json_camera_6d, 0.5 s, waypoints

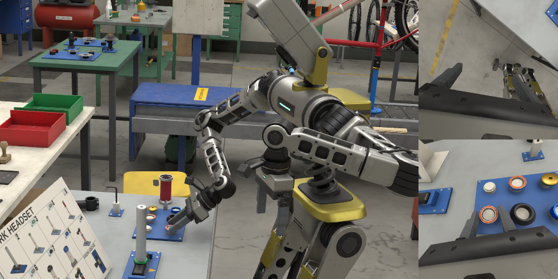R -117 276 2036, -79 60 11, -12 -32 94, 43. L 143 184 1472, -5 95 31, -29 -31 90, 110. Base. Camera 1662, 5 -95 -31
{"right": {"position": [-0.117, 0.276, 2.036], "rotation": [-0.602, -0.731, -0.320, -0.116, -0.317, 0.941], "gripper": 0.043}, "left": {"position": [0.143, 0.184, 1.472], "rotation": [-0.955, 0.049, -0.292, -0.292, -0.314, 0.903], "gripper": 0.110}, "base": [0.000, 0.000, 0.000]}

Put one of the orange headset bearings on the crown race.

{"right": {"position": [-0.117, 0.265, 2.031], "rotation": [-0.603, -0.731, -0.320, -0.116, -0.317, 0.941], "gripper": 0.029}, "left": {"position": [0.143, 0.184, 1.472], "rotation": [-0.955, 0.049, -0.292, -0.292, -0.314, 0.903], "gripper": 0.110}, "base": [0.000, 0.000, 0.000]}
